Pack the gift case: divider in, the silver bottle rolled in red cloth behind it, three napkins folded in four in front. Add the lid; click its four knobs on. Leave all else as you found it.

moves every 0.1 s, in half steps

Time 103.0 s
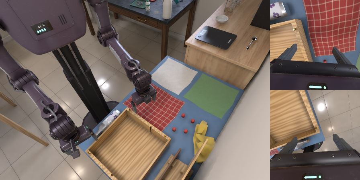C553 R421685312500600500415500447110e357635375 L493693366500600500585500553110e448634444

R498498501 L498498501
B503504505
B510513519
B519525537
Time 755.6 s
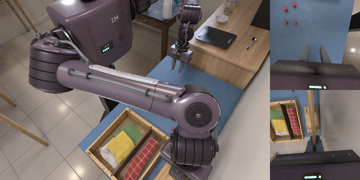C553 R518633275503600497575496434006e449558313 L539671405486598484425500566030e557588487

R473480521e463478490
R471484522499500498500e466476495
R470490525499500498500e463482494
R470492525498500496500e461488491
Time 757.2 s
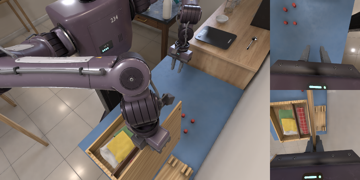C553 R499628291509599493575489434005e419550307 L538671405486598484425500566030e558588487

hold
hold
hold
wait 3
R500496500
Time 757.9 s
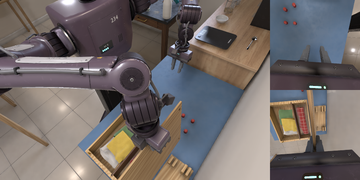C553 R499628291509599493575489434005e419550307 L538671405486598484425500566030e558588487

hold
hold
hold
B498499500
B490497500
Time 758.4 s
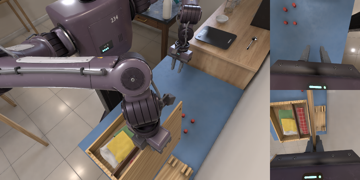C553 R500628291509599493575489434005e419550307 L538671405486598484425500566030e557588487

B479493500
B469489500
B460486501
B452483501
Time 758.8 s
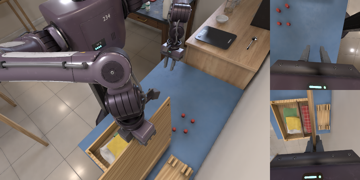C553 R488628298509599493575489434005e406550313 L526671411486598484425500566030e545588494

B445481500
B442480500
B440480501
B440480501
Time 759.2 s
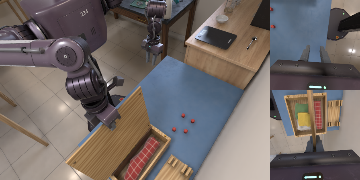C553 R464628311509599493575488435005e384550326 L502671424487598484425500566030e521588507

B442480501
B446481501
B451483500
B458486500
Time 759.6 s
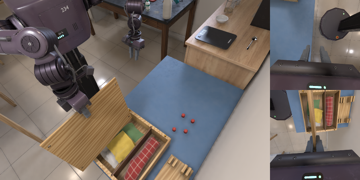C553 R441628323509599493575488435005e361550338 L479670437487598484425501566030e498588519

B467489500
B477492500
B488495500
hold
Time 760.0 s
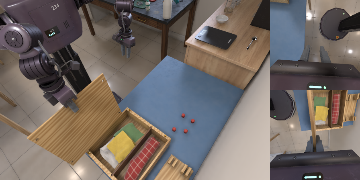C553 R430628328509599493575488435005e351550344 L469670442487598484425501566030e488587524

hold
hold
R494494505497500499500
R490492507
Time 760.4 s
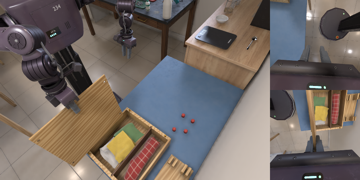C553 R432629327509599492575488435005e351550343 L470671441486598484425500566030e488588524

hold
hold
hold
hold
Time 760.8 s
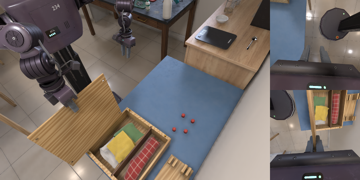C553 R431628328509599492575488435005e351550343 L469671442487598484425501566030e488588524

hold
R497498504498500496500
R500500504495500494500
R505506504492500493500
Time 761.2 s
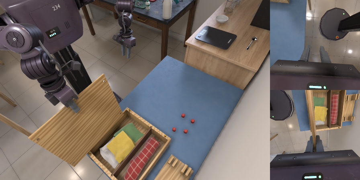C553 R431629328511599490575485435005e349550343 L469671442487598484425500566030e488588524

R509512504490500489500
R512514505490500485500
R511514508490500485500
R511514508488500486500
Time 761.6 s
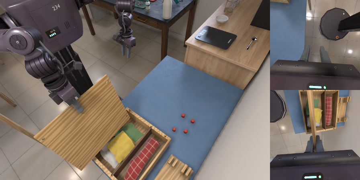C553 R434632329521596482572472437005e346553341 L469671442487598484425500566030e488588524

R511512508487500484500
R511512508487500484500
R510516506488500486500
R512518505488500486500
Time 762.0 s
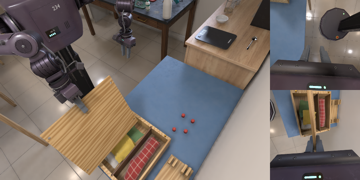C553 R438636330532591472568458440005e344555340 L469671442487598484425500566030e488588524

R512520505488500486500
R510520506487500484500
R510522506487500484500e504510495
R510522506486500487500
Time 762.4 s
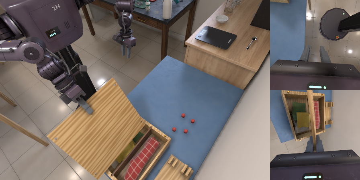C553 R441641331542583464562445445005e344558338 L469671442487598484425500566030e488588524

R510520506486500487500
R510522506487500484500
R509520504487500484500
R507524505488500486500
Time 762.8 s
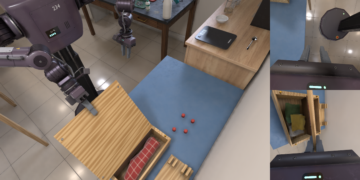C553 R444647332550574455555433451005e346562337 L469671442487598484425500566030e488588524

R507526505488498486500e510534488
R507530505487498484500e505548484
R507532505487500484500e502556483
R505532504487500484500e499556485
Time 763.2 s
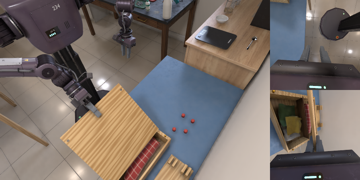C553 R446654333558563449548423458005e347571334 L469671442487598484425500566030e488588524

R505532504487500484500e496552488
R505534504487500484500e503544492
R505532504485500485500e514528497
R505532504485500485500e534518500
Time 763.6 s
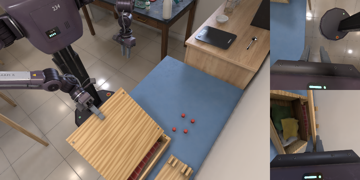C553 R448662334565551443538414467005e348580332 L469671442487598484425500566030e488588524

R505532504488500486500e553506506
R502530504489500488500e558506508
R503524505489498488500e540534504
R499524503489498488500e517572498
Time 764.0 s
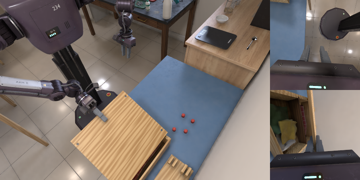C553 R449669334569541440531409473005e358584333 L469671442487598484425500566030e488588524

R496528500488500486500e513596504
R495530498487502484500e524600512
R498532501486500482500e533590521
R500534504486500482500e530588527
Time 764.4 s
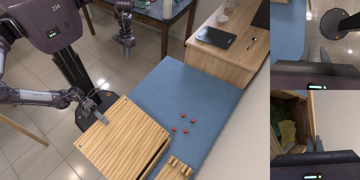C553 R449677334573527437520404483005e363605335 L469671442487598484425500566030e488588524

R498536505487500484500e521586532
R497536504487500484500e510582533
R497536504487500484500e491584534
R495534503488500486500e471584535
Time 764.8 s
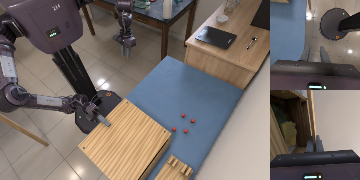C553 R450686335575512435509401492005e364623343 L469671442487598484425500566030e488588524

R493526499491502491500e473562530
R495516498495502494500e483538520
R498504501
hold
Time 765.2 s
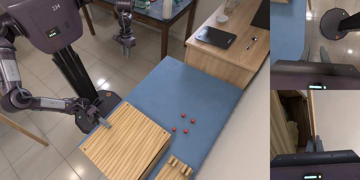C553 R449691335575506434505400496005e360633347 L469671442487598484425500566030e488588524

hold
hold
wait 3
R498498501
R500502500e494510505
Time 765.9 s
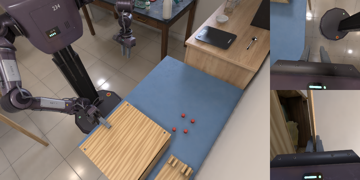C553 R449691335575507434505400496005e360633347 L469671442487598484425500566030e488588524

R502504499e491516509
R500506496e491514509
R501508497e494514510
R501510497e494514510
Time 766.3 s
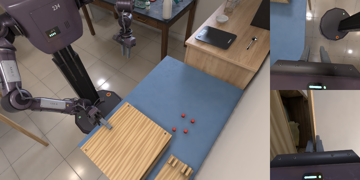C553 R450692335575506434505400496005e358635348 L469671442487598484425500566030e488588524

R500510500e494516510
R497508499e494514510
R496506500496500497500e494512510
R497502499e495510507
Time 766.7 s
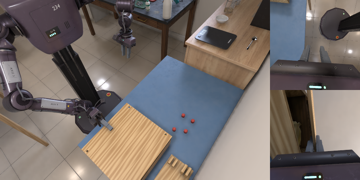C553 R450695334575506434505400496005e356638350 L469671442487598484425500566030e488588524

R498500501498500496500e496506505
hold
hold
hold
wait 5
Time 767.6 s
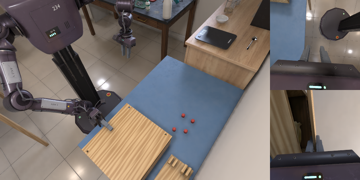C553 R450696334575506434504400496005e356639351 L469671442487598484425500566030e488588524

R498498501e492508506
R498500501e487512509
R496502500e488510508
R496502500e493508508
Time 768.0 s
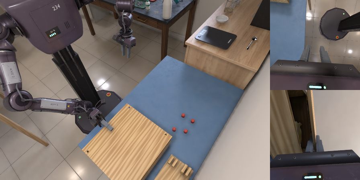C553 R450696334575506434504400496005e353641352 L469671442487598484425500566030e488588524

R496502502e493510508
R498502501e493510508
R498502501e493508508
R496502502e494508510
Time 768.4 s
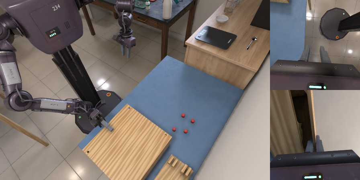C553 R450697334575506434504400496005e352643353 L469671442487598484425500566030e488588524

R496502502e494508510
R498502501e493508508
R497502499e495508507
R497502499
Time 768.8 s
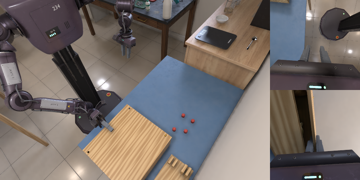C553 R450699334575506434504400496005e350645355 L469671442487598484425500566030e488588524

R498500501
R498500501
R496500502
hold
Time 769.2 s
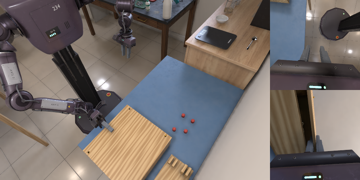C553 R450700334575505434504400496005e350645355 L469671442487598484425500566030e488588524

R498498501
hold
hold
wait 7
R497494499
